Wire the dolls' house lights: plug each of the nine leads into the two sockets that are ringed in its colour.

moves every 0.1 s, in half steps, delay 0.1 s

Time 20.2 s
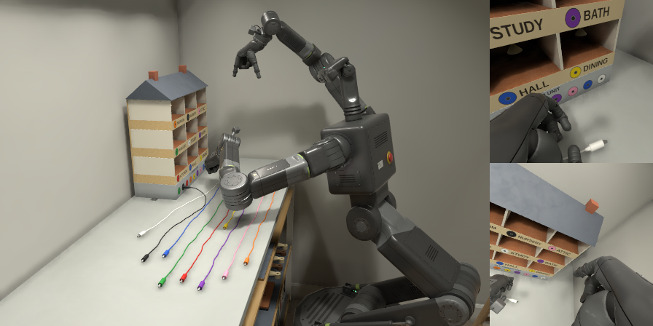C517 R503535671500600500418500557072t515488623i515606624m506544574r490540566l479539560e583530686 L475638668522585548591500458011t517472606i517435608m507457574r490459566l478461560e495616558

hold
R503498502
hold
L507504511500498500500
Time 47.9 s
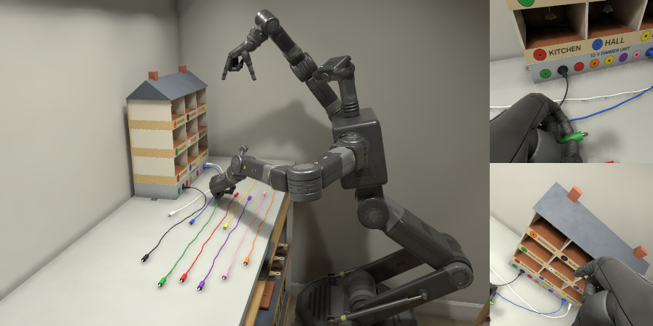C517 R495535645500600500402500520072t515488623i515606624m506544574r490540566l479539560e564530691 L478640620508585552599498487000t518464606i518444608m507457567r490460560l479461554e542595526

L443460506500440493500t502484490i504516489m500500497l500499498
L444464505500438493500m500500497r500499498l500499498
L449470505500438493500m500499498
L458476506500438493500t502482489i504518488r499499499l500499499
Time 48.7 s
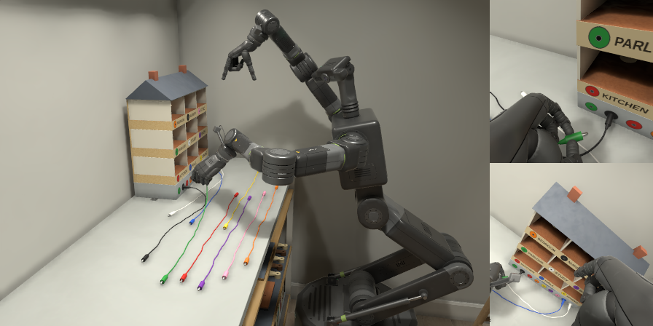C517 R495535646500600500402500520072t515488623i515606624m506544574r490540566l479539560e564530691 L458630621475585546576488564000t518465606i518444608m507454562r490458556l478458551e524589546

L488508505503438495500t502486492i503514491e463500564
L486510504503438495500t502487493i503513492e466502568
L483514506503440495500m500500501
L474530508500446496500
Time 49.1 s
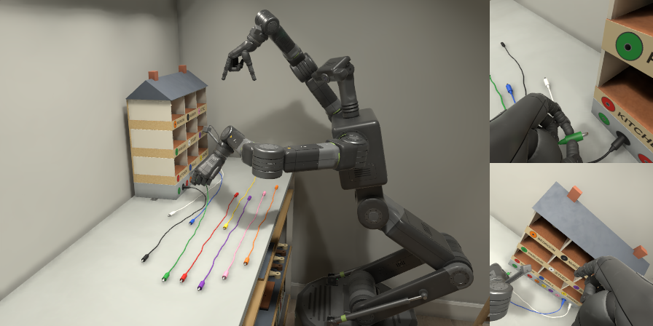C517 R495535645500600500402500520072t515488623i515606624m506544574r490540566l479539560e564530690 L454633621460586532537483591000t518465606i519444608m507454562r490457555l478458550e517590559

L469544510500458496500
L464554510501478498500
L473544507
L486524504t501485492i503514491l500500501
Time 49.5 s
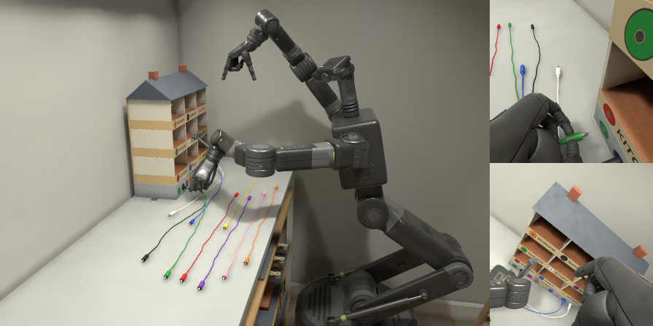C517 R495535646500600500402500520072t515488623i515606624m506544574r490540566l479539560e564530690 L447643622456587524519482597000t518465606i519444608m507454563r490457555l478458550e513595569

L497502501499500502500
Lt502487493i503513492
hold
hold
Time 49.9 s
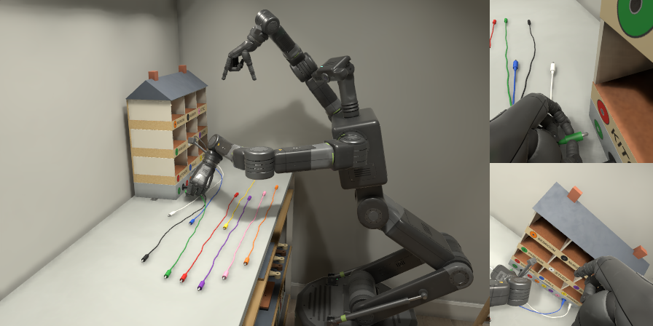C517 R495535645500600500402500520072t515488623i515606624m506544574r490540566l479539560e564530691 L447643622456586524519483597000t518465606i518444608m507454563r490457556l478458551e513595569

L494496503501500503500
L486494504501498503500
L484494504
L485496505
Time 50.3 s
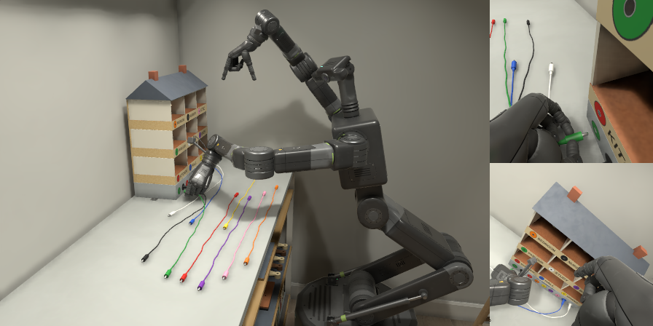C517 R495535645500600500402500520072t515488623i515606624m506544574r490540566l479539560e564530691 L445643622455586524518482597000t518465606i518444608m507454563r490457556l478458551e513595571

L487496506499500502500e497494512
L490498506
L494496503
Lt502484491i503516490
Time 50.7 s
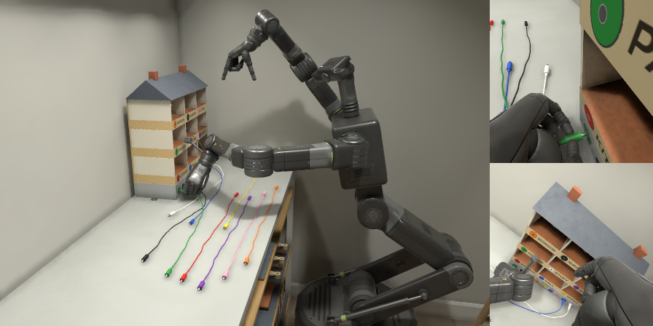C517 R495535645500600500402500520072t515488623i515606624m506544574r490540566l479539560e564530690 L442643623454586524518483597000t518465606i518444608m507454563r490457556l478458551e513595572

Lt503481488i504518487
Lt504479486i505520485
Lt504477484i505522482
L498496503t504473481i506525479
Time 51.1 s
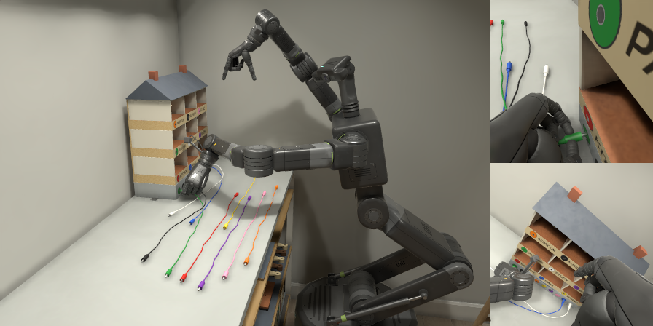C517 R495535646500600500402500520072t515488623i515606624m506544574r490540566l479539560e564530690 L442643623454586524518483597000t517464606i519444608m507454563r490457556l478458551e513595572

L497496505501496503500
L493496508501494503500t505474481
L491494508501494503500
L488494509501496503500
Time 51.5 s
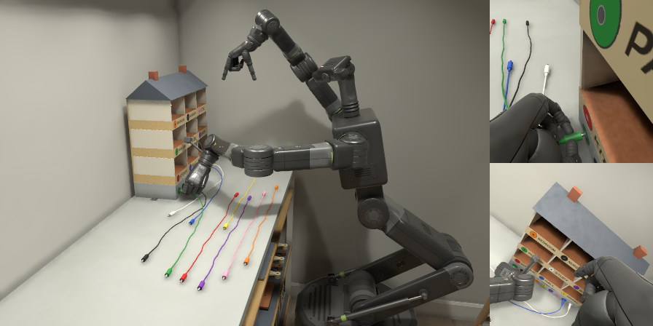C517 R496535645500600500402500520072t515488623i515606624m506544574r490540566l479539560e564530690 L442643623453585523515483597000t517464606i518444609m507454563r490457556l478458551e512595574

L485492510501496503500
L483492509
L481492510
L486494508
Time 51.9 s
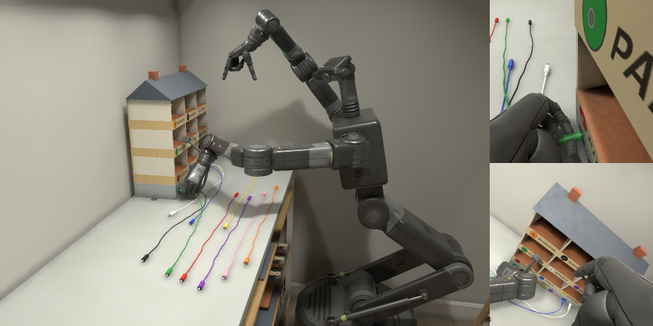C517 R495535645500600500402500520072t515488623i515606624m506544574r490540566l479539560e563530690 L440643624452585521513483598000t516463605i518443609m507454563r490457556l478458551e512595576

L486494508
hold
hold
hold
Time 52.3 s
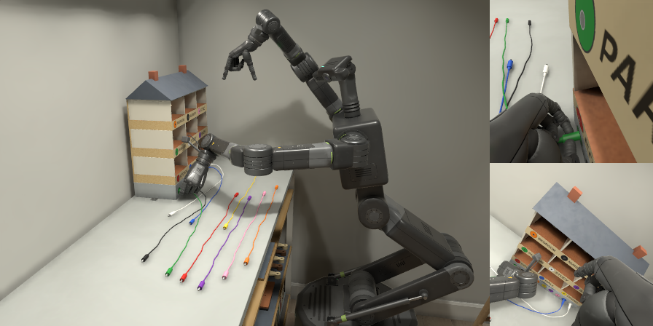C517 R496535645500600500402500520072t515488623i515606624m506544574r490540566l479539560e563530690 L440643624452585521513483598000t515462605i518442609m507454563r490457556l478458551e512595577

L498496503500500500500t503487492i503516491
L504498500t501500500i500501500
Lt500501500i500499500
L506494501t500502500
L514480499t500502500i500499500
